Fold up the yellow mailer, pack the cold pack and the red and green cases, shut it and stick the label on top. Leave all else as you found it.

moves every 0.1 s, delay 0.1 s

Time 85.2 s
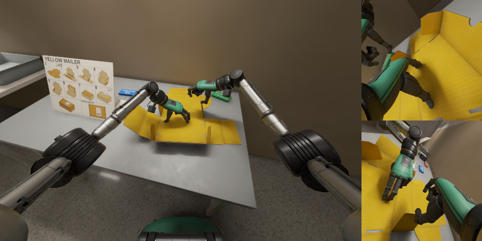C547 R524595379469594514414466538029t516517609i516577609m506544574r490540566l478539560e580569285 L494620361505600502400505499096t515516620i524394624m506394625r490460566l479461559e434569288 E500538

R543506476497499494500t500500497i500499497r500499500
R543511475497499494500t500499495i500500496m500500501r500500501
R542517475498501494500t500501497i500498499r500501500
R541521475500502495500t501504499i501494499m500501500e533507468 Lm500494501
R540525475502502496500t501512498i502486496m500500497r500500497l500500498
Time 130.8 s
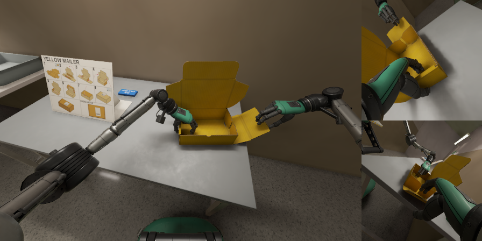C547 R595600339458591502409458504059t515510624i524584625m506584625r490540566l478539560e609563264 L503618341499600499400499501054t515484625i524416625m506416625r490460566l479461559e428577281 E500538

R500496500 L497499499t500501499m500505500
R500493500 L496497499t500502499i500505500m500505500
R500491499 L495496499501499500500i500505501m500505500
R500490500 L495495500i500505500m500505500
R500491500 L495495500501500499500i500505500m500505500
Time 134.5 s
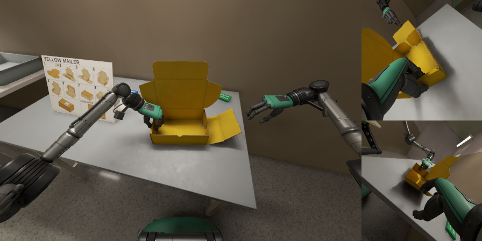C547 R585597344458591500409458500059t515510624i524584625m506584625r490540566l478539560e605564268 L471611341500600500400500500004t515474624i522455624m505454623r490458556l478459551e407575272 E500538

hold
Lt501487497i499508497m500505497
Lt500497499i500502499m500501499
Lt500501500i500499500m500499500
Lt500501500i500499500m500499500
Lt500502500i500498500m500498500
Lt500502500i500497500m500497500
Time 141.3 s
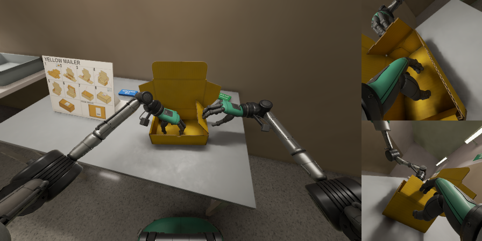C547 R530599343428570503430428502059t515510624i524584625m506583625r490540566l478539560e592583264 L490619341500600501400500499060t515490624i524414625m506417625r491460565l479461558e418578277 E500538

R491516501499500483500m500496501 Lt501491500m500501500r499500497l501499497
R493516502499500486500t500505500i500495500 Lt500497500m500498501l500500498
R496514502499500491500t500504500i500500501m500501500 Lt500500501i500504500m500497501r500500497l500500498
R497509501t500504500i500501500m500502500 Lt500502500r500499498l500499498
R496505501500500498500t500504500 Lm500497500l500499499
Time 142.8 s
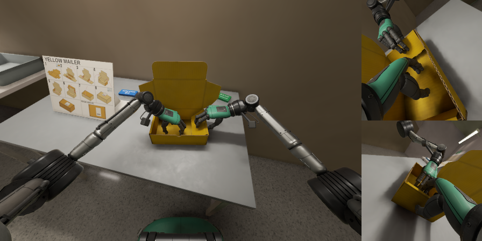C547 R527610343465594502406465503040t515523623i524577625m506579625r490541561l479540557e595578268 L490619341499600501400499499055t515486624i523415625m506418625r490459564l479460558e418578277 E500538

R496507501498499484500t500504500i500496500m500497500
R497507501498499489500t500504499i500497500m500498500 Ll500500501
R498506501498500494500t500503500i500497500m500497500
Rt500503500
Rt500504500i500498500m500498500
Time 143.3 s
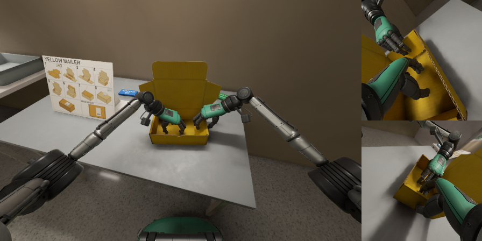C547 R527610343483599502402483504031t515527624i524571625m506574625r490541561l479539557e594575271 L490619341499600501400499499055t515486624i523415625m506418625r490459564l479461558e418578277 E500538

R500501502500500500500t500504499m500498500 L500501502500500500500
Rt500505499i499497500m500498500
Rt500506499m500497500
Ri499496500r500500501
Rt500508498m500497499l500500499
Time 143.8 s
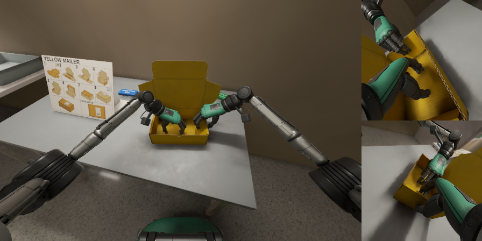C547 R527610343483599502401483504028t515528624i523570625m506571625r490541562l479540557e595575270 L490619341499600501400499499057t515489625i524416625m506418625r490459564l479460559e419578277 E500538

Rt501509498i500495499m500496499
R500502500t501511497i500494499m500495499r500500499
R500503500499500501500t501512497 L498504499499500500500
R501505499498500503500t501513497i499494499m500496499 L497509498499500501500
R501506498498500502500t501515496i499494499m500496499 L495512498498500501500
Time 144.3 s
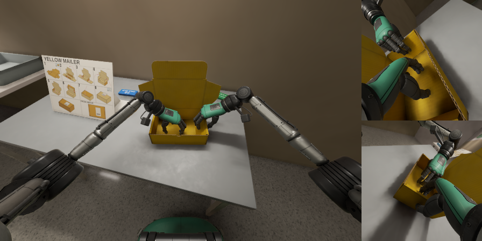C547 R527610343483599502402483504024t515529624i524568625m507568625r490542561l478540556e594575270 L490619341499600501400499499057t515489625i524416625m506418625r490459564l479460559e418578277 E500538

R500507498498500498500t502516495m499495498l501501499 L496513498
R499507499498500494500t502517495i499493498m499494498
R498506499498500491500t503518494i499492498r500499500
R498506499498500492500t503518494m500495498
Rt503519493i499493498m500495498
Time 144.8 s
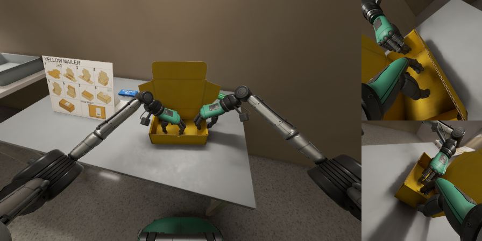C547 R527610343491600501400491504018t515532623i523565624m506565624r490542559l479540555e594573273 L490619342499600501400499499057t514488624i523416625m506417625r490459564l479460559e418578277 E500538

Rt503520493i499492498r500500501l500500499
Rt503521493m500494498
Rt503522492i499491498
R499504499499500503500t503523491i499490497m500493498r500500501
R502502499499500510500t503524491
R505501499499499517500t504525490i499489497m500492498
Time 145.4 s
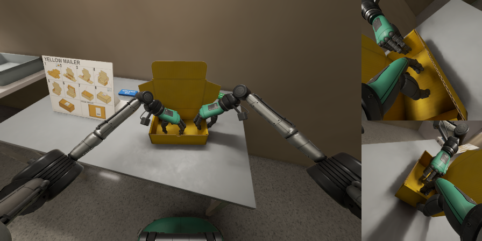C547 R528610343488599501401488504017t514533623i523564625m506565624r490542559l479540554e594574272 L490619342499600501400499499057t514488624i523416625m506417625r490459564l479460559e418578277 E500538

R507499499499500520500t504526489m500492497r500499499l500500499
R507498499499500520500t505527488i499488496m500491496r500499499
R507498500499500520500t505529487i498486495m499489495
R507497500499501521500t505530487i498485495m499488495r500499499
R507497500499501521500i498484494m499487494
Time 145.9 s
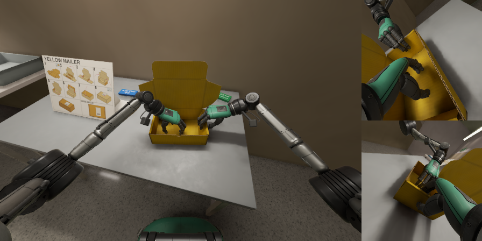C547 R529610343458591502409458503014t514535623i523564625m506564625r490543560l478540553e595580265 L490619341499600500400499499057t514488624i524416625m506416625r490459564l479460559e419578277 E500538

R507496500499501519500t505531486i498482493m500486493
R505495501499500512500m500484492l500501499
Rt506531486i498481493
R502494502499500503500t506531485m499485492r500500498
Rt506532484i497481493
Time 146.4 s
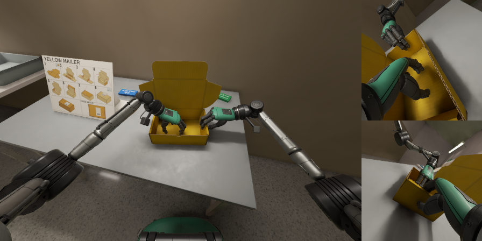C547 R530610343445583502417445503011t515537623i524563625m506563626r490543560l478541553e593582264 L490619341499600500400499499057t514488624i524416625m506416625r490459564l479460559e419578277 E500538

Rt506533483i496481492m499484491r500500498
R502496501499500500500
R500500501499500494500t506534481i497479491m499483490l501500499
R499504501499500488500
R498508501498500485500t506535480i498478490m499482490r500500498
R497512501498500484500e504490508
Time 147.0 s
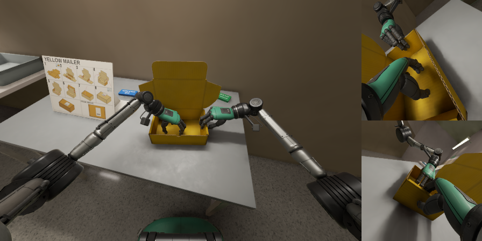C547 R530610343455589503411455503010t515539622i523563625m505563625r490543557l479541552e594580266 L490619342499600501400499499057t514488624i524416625m506417625r490459564l479460559e418578277 E500538

R497514501497500484500t506535480i497477490m500481489r499500499
R498515501496499486500t505536479i496479491l500501500
R499515500495499490500t505536478m501482490r499501501
R500516500
R500516500496499497500
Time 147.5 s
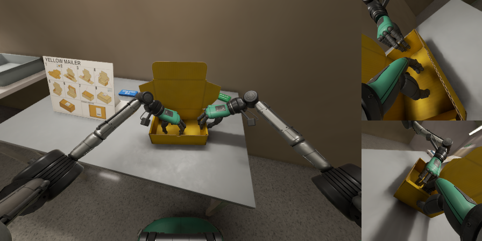C547 R529610344472596504404472504009t516539623i525563625m506563625r490542553l478542551e596577268 L490619342499600501400499499057t513488624i523416625m506416625r490459564l479460559e419578278 E500538

hold
hold
R500512500495499498500
R501507500495499499500
R501503500495498501500
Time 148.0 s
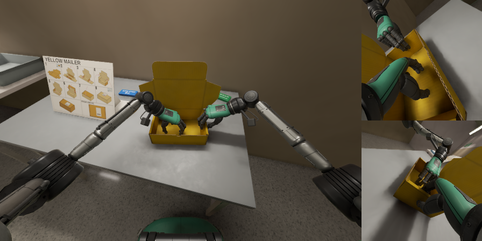C547 R530610344471596504404471504009t517539623i525562625m508563625r490542553l478542551e596577268 L490619342499600501400499499057t514488624i523416625m506417625r490459564l479460559e418578278 E500538

R501499500496498502500
R502497500497499506500
R503496500498499511500
R503496500498499514500
R504495501498499516500
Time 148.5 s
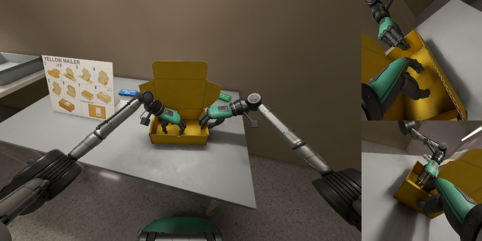C547 R530609343458591503409458503009t516539623i524562625m508562625r490543556l478542551e596579265 L490619341499600500400499499057t514488624i524416625m507417625r490459564l479460559e418578277 E500538

R504494501499499517500
R504493501499500517500
R503492501499500512500
hold
R503491502501499505500i496481492m498486491
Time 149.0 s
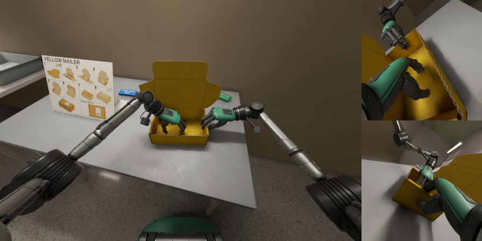C547 R530610342444583501418444504007t515539622i524561624m508560624r490543556l478542551e593582263 L490619341499600500400499500057t514488624i524416625m507416625r490459564l479460559e419578277 E500538

hold
hold
R501495502500500499500
R500500502499500493500
R499504502499500489500
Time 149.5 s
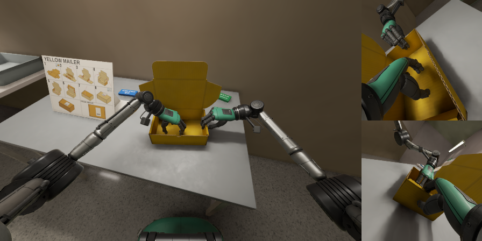C547 R530610343449586502414449504006t515540622i522561624m508561624r490543556l478542551e594581264 L490619341499600500400499499057t514488624i524416625m507417625r490459564l479460559e418578277 E500538

R498508502499499488500
R497511501498499488500t506533480m497483491
R496514501497499487500
R496515501497499487500e501493508
R496516501496499488500t505532480i498480492
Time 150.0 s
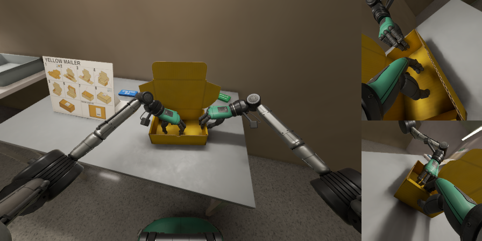C547 R530610344467594504406466503004t516542621i522562624m504562624r490542553l478542551e596578267 L489619342499600501400499499057t513488624i523416625m506417625r490459564l479460559e418578278 E500538

R497517501496499491500m501483491
hold
hold
R499512501496499498500
R500507501496498499500
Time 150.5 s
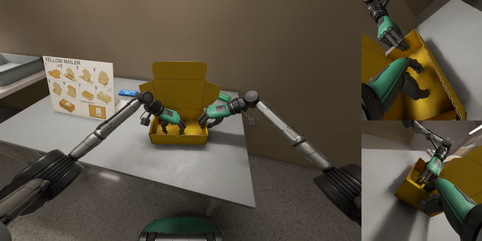C547 R530610344471596504405471504004t516542621i522561624m505562624r491542552l478542551e596576268 L490619342499600501400499499057t513488624i523416625m506417625r490459564l479460559e418578278 E500538

R501502501497498500500
R502498501497499502500
R503497501498499507500
R504496501499499512500
R504496502500499516500
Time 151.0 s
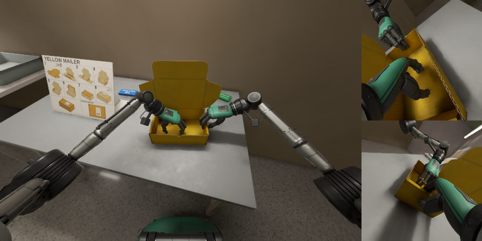C547 R531609342461592501408461504004t515543621i521562624m505562624r490542554l478542551e596578265 L490619341499600500400499499057t514488624i524415625m507416625r490459564l479460559e418578277 E500538

R505495502500500517500
R505494502500500518500
R506493502500500518500
R506492502501500513500
R505492502501500508500m500485492
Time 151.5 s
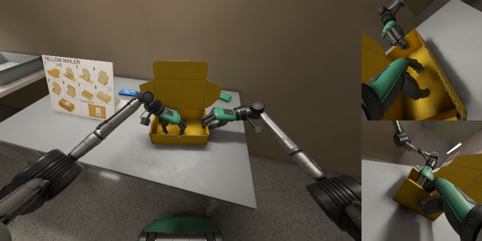C547 R531610342441581501419441504007t515541622i521564624m505561624r490543556l478542551e593583263 L490619341499600500400499499057t514486624i524415625m507415625r490459564l479460559e419578277 E500538

Rm500484491
hold
R504493502500500505500
R503496502500500499500
R501501502500499493500
R500506502500499489500
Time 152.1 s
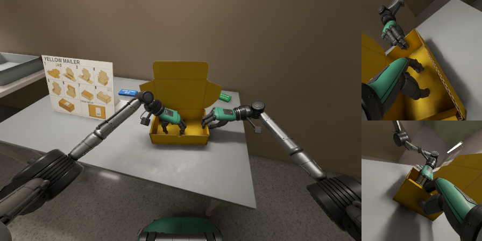C547 R531610343447585501415447503005t515542621i521563624m505561625r490543556l478542551e594581264 L490619341499600501400499499056t514486624i524415625m507415625r490459564l479460559e419578277 E500538

R498510501499500488500
R497513501499500487500t505531482m500482490
R497516501498499486500t505530482m500481489e502493506
R497518501497499486500m500482490e501493508
R497519501496499487500t505530481
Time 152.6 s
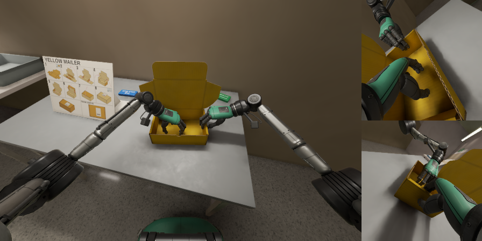C547 R531610344466594504406466503003t516544621i521563624m506563625r490542553l478542551e596577267 L490619342499600501400499499056t513487624i523416625m506416625r490459564l479460559e418578278 E500538

R497520500496499491500
R497520500496499494500
hold
hold
R497516500
R497513500t503522488i499485495m499487494r500501501
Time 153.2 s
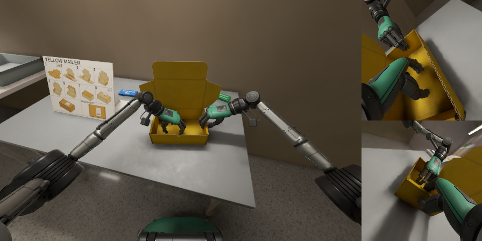C547 R531610344471596505404471504003t517544621i521562624m507563625r490542552l478542551e597576268 L490619342499600501400499499056t513487624i523416625m506416625r490459564l479460559e418578278 E500538

R497511500t501508496i500495498m500495498r500500501
R497510500t500499500i500501500m500501500r500500501
R498509500i500502500r500500501
R498508500t500499499i499502500m500502500 L495510500t502503500
R497506500497499496500t500499500i499502500m500502500 L495497500t502504500i500499500m500499500r500501501
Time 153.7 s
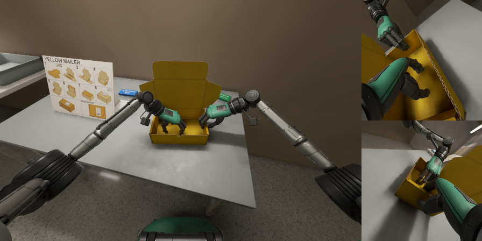C547 R531610343473596503404472504008t516541622i522564624m507564625r491541552l478542551e597576268 L490619341499600501400499499056t513487624i523416625m506416625r490459564l479460559e418578277 E500538

R496504500497499495500t500490501i500506500m500506500r499500503l500499501 L495480500t502507500i500497500m500497500
R495501500497499494500t499482503i501512501m500512500r499500507l501498505 L498461501t501507500i500495500m500496500r500500502l500500501
R495497499498499493500t499488502i502506501m500504500r499499512 L500449500
R496487499498500492500t499488502i502508501m500506501r499502512l501497504 L500447500t500503500
R496475499499500490500t500487501i501510500m499508500r499501512l501498503 L499450499
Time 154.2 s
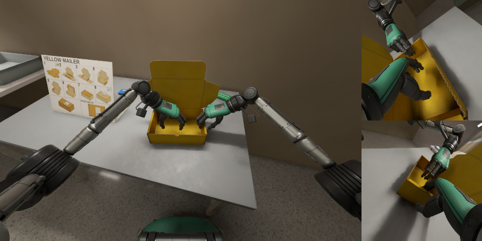C547 R530608342481598501402481504032t515527624i522574625m507573625r490540560l478540556e597573269 L489603340499600500400499499069t515495624i523411625m506411625r490459566l478461559e417572280 E500538

R497462499499500487500t500483501i501515500m499514500r500500504 L499468499
R497458498499499485500t500487500i500510500m500509500
R498470499500500490500i500503500l500500501
R499488500500500496500i500498500
Ri500497500m500499500 L501501500
